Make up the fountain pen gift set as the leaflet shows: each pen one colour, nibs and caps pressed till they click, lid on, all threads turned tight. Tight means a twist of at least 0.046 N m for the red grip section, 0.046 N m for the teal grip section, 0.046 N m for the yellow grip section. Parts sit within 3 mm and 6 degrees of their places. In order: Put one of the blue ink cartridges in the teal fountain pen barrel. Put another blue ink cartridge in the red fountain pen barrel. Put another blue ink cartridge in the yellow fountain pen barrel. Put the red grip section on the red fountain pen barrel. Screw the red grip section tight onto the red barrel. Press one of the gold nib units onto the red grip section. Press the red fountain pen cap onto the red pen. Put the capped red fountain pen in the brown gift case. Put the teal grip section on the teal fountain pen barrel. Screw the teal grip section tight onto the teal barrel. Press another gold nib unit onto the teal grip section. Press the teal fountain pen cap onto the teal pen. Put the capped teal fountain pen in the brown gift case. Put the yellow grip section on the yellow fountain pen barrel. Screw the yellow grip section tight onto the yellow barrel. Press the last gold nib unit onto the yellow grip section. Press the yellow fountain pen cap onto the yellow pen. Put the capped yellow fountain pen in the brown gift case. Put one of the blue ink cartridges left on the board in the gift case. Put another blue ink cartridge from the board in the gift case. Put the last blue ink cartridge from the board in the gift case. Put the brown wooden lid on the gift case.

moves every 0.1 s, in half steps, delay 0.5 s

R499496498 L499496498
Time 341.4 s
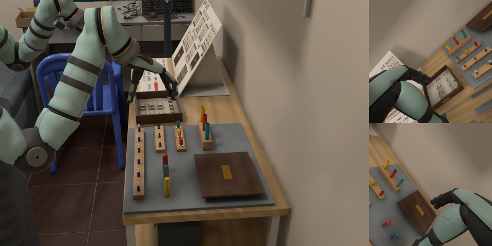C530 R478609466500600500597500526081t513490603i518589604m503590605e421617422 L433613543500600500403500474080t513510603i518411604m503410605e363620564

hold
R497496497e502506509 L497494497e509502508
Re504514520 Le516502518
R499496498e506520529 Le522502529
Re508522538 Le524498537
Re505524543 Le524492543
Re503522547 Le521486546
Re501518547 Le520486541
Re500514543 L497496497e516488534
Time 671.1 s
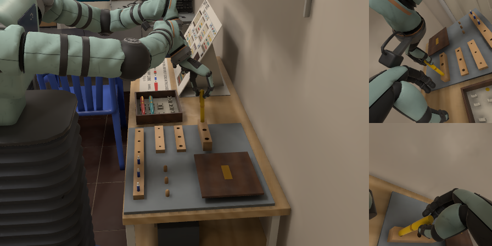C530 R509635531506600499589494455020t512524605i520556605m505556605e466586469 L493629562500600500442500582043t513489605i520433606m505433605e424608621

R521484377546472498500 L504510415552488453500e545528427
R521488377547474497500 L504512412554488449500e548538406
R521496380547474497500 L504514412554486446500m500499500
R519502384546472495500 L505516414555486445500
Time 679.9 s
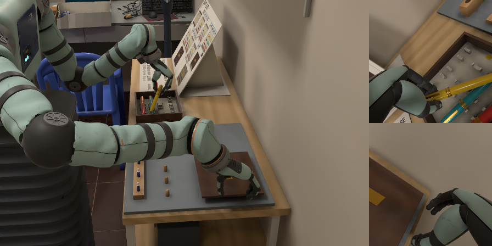C530 R526657438499598517600502495050t513508605i520570605m505571606e442594394 L475657578474596497404474487002t513471604i520456606m505457604e402647583

L498498501480500504500t503495499i498508497
L500496500484500503500
L498496501t503494498
hold
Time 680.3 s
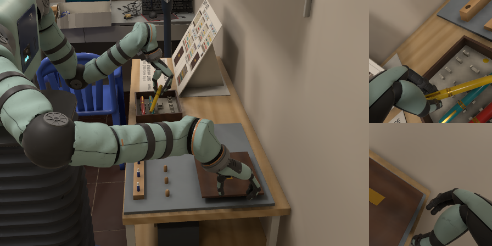C530 R526657439499598517600502495050t513508605i520570605m505571606e442594394 L475657578471594484405470491001t513470604i520455606m505457604e402646587

hold
hold
L498498501499490498500
L497500503496478498500
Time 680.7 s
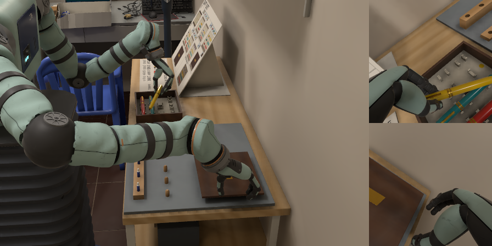C530 R526657439499598517600502495050t513508605i520570605m505571606e442594394 L475657578469591474406466495002t513471605i520456606m505458604e403646588

L495498504495474497500
L495498504496474495500
L495500504497476497500e486504499
L494500502496478498500e485502513
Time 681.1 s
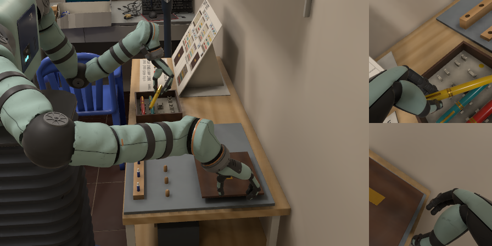C530 R526657439499598517600502495050t513508605i520570605m505571606e442594394 L475657578470591472406467492001t513471604i520456606m505458604e403646587

L496504501496482498500
L497510503496486498500
L498512501t501494499
L498510501499498498500
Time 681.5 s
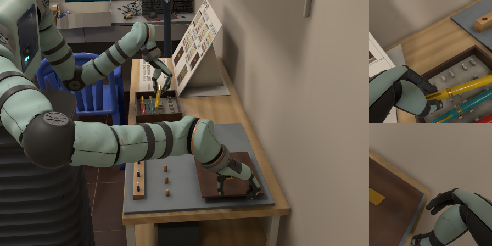C530 R526657438499598517600502495050t513508605i520570605m505571606e442594394 L475657578479591464409468474001t513471604i520456606m505458604e399648586

hold
hold
L497498500
hold
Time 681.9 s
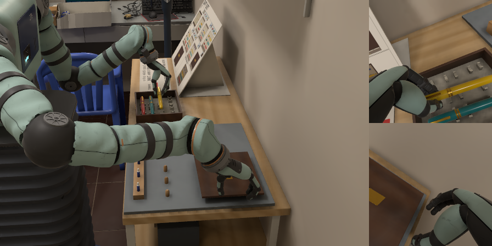C530 R526657439499598517600502495050t513508605i520570605m505571606e442595394 L475660578483590459412468466001t513471604i520456606m505458604e396649586

hold
L497498500499498493500
L497498500500496484500
L496500501500496482500
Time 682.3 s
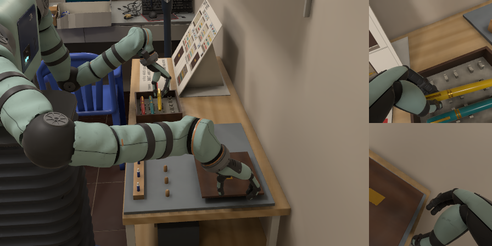C530 R526657439499598517600502495050t513508605i520570605m505571606e442594394 L474661578484590459412469466001t512471605i520456606m505458604e395649586

L497500500500496484500
L497502500500498484500
L498506501500500487500
L498504501499500490500
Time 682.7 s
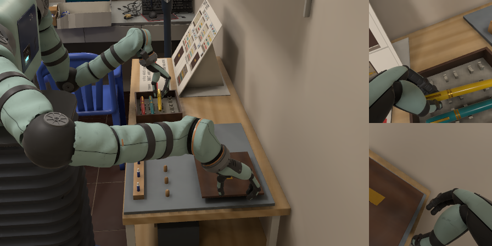C530 R526657439498598517600502495050t513508605i520570605m505571606e442595394 L475661578490591459410474464001t512471605i520456606m505458604e393650586

L496504501499500490500
hold
L498498501
hold
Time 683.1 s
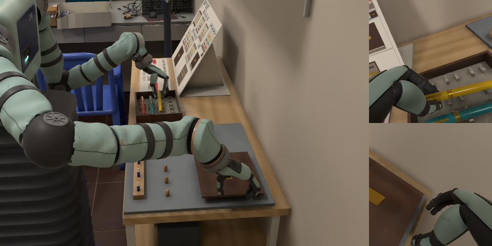C530 R526657438499598517600502495050t513508605i520570605m505571606e442595394 L475662578500591459409484463001t512471605i520456606m505458604e387651585

hold
hold
L497502500497496500500t503493498e495498504
L497504500496494498500e491498511
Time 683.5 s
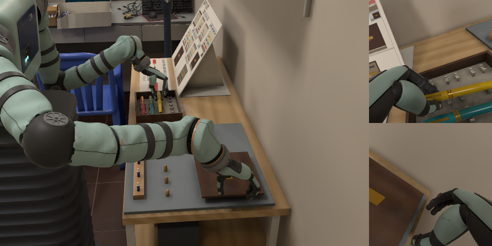C530 R526657439499598517600502495050t513508605i520570605m505571606e442595394 L475663578504591459408488463001t512471605i520456606m505458604e384651584

L497506503496496498500e492496515
L497508503e495496515
L498506501497500500500e495498510
L497504500e498500504
hold
